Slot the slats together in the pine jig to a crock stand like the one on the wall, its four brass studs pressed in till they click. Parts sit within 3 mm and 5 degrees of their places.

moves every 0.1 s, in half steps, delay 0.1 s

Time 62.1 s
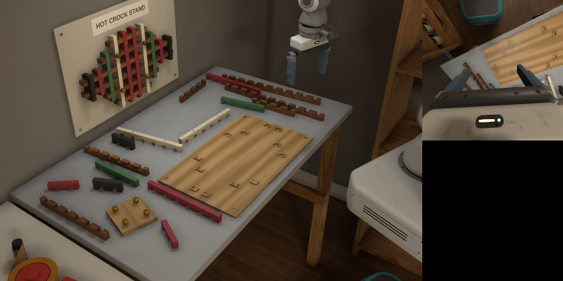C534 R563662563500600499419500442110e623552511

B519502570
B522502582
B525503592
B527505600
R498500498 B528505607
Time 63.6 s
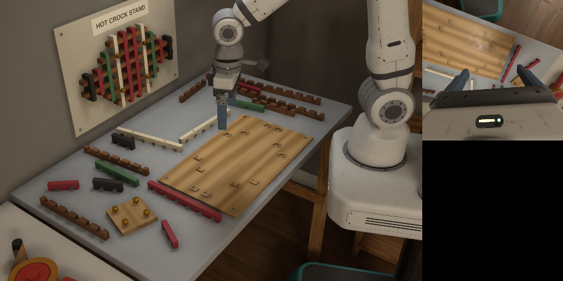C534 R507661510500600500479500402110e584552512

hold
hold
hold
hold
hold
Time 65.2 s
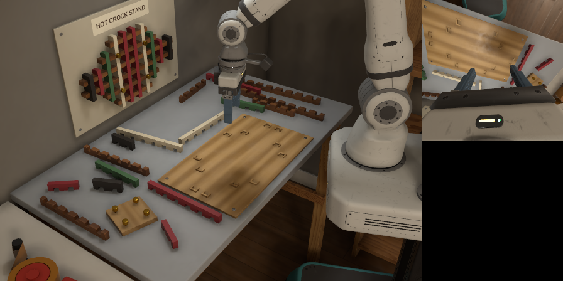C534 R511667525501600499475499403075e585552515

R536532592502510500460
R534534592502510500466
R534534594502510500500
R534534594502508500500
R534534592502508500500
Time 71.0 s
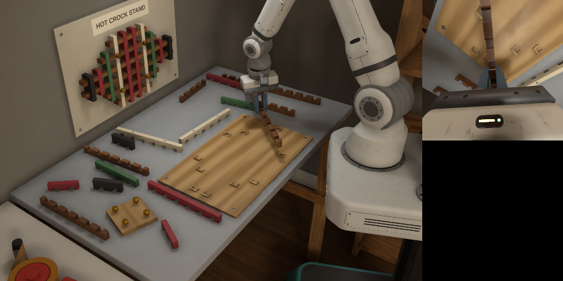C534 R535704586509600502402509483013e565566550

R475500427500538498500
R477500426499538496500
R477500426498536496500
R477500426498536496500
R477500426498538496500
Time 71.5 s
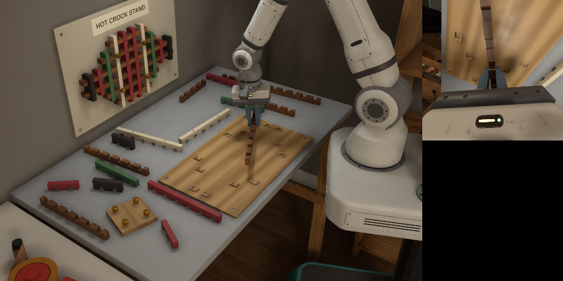C534 R528704566513599498403513518013e560565541

R477500426498538496500
R477504426498536498500
R479512428496536499500
R487526443496528499500
R493536463498518498500
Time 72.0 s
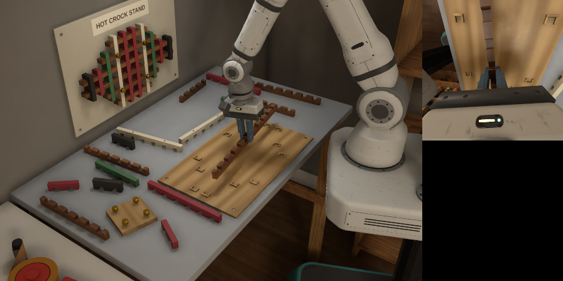C534 R522705546514599492415516550013e555565533

R498526482
hold
hold
R500498502500502500500
hold
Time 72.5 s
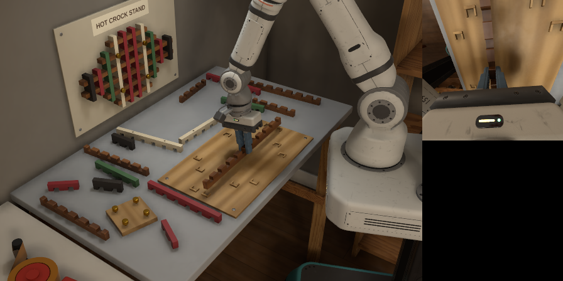C534 R522710541514598490420517557013e550568533

hold
R504514501
R507528505
R505530505500498498500
R500520502
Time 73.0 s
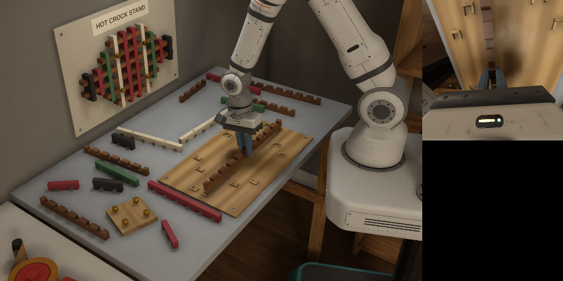C534 R522713542515598490420518558013e548570534

R497508494500500500500
R491504491
R490504497
R489504505500500502500
R491504505505502509500
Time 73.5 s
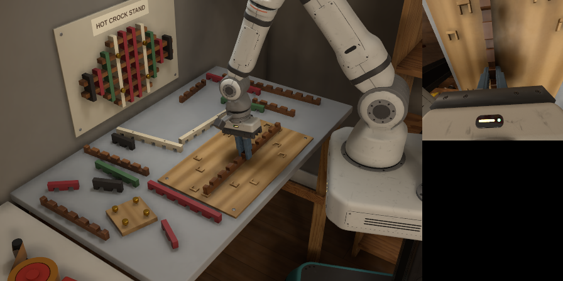C534 R522716541516598490420518557013e546572535

R493504505512500517500
R494506503515500520500
R496504502515500520500
R498502500508500513500
R500502500503500506500
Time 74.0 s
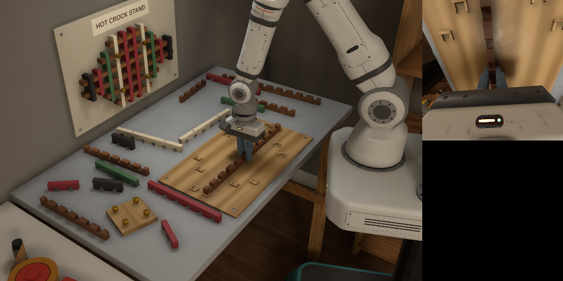C534 R521717542503600499419503558013e548570533

hold
hold
R500502500500500500514
hold
hold
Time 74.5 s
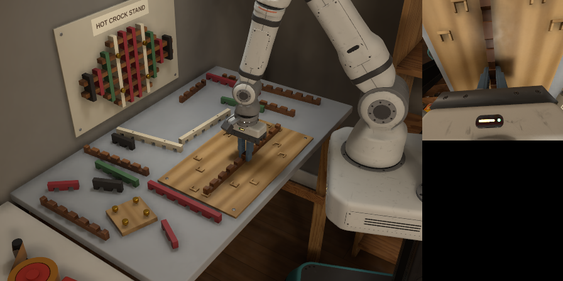C534 R521717542501600500419500558013e548569532

hold
hold
hold
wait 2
R502478500
R502456504
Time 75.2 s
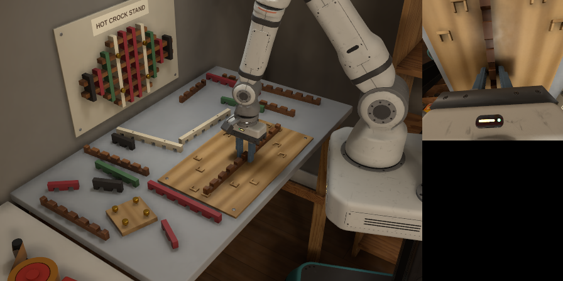C534 R521717542501600501419500558027e548569532

R507442525500508500500
R513442553500516500500
R518460576498526500500
R523482586500532500500
R522496592500536500500
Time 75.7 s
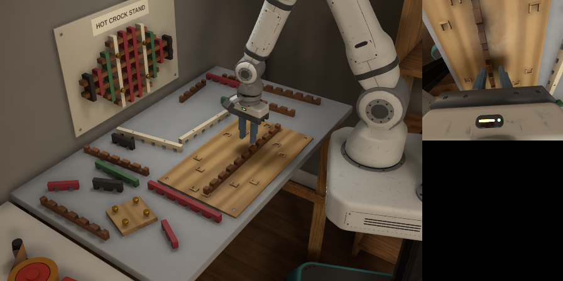C534 R524704551500600500425501567027e561562534

R522500592500536500500
R524500594502536500500
R524500592502536500500
R524502592502536500500
R522502594502536500500
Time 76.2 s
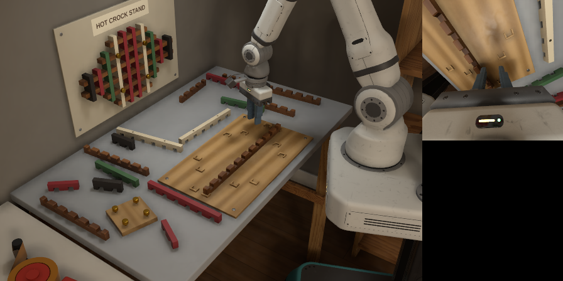C534 R529704574500600500449500586027e565564546

R524500592500536498500
R524498592500536500500
R524500592502536500500
R522500592502536500500
R522500592502536500500
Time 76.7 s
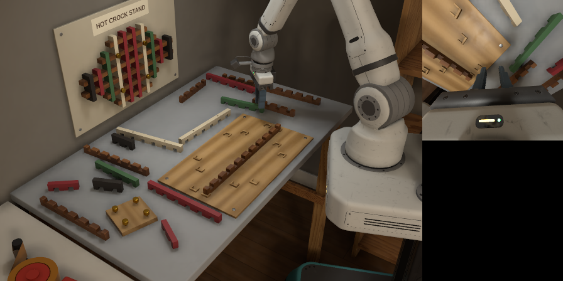C534 R536704601500600499483501599027e569569559

R524500592500536500500
R524500592500536500500
R524500592502536500500
R524498592502536500500
R524498590502536500500
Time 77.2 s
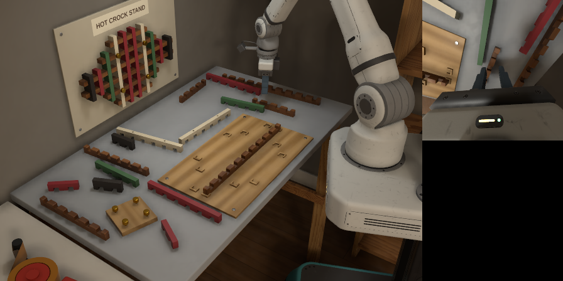C534 R542704626500600499517501598027e572576571

R522502590500536500500
R521508588500536500500
R519518572502530500500
R515522553502522500500
R506516528502512500500
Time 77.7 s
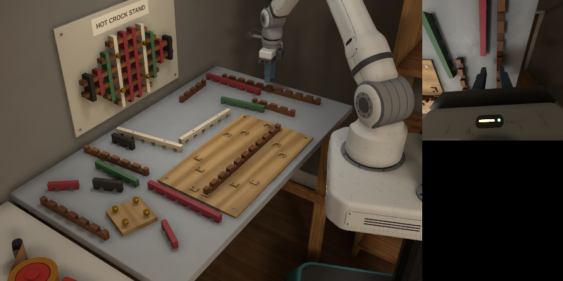C534 R548706649500600499548501588027e575586584

hold
hold
hold
R500516500
R498534500
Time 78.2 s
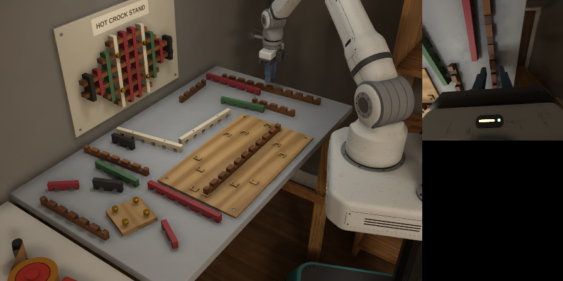C534 R548708652500600500552500585027e575589586

R498544500
R498542500
R500532500
R500522500
hold
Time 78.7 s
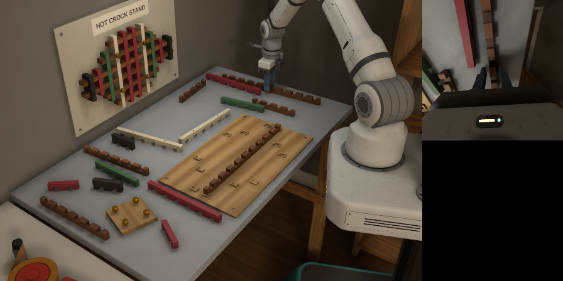C534 R548718652500600500552500585027e573594590

R500502500
hold
hold
R500500500500500500473
hold
hold
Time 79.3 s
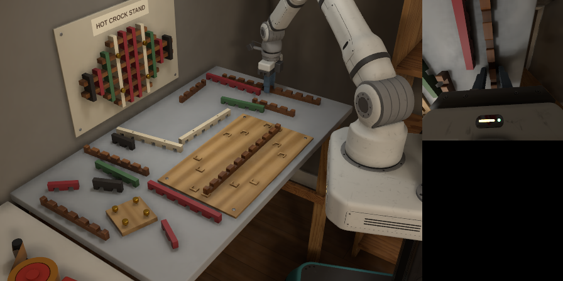C534 R548719652500600500552500585024e573595590

hold
hold
hold
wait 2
R502478500
R499454496500498500500
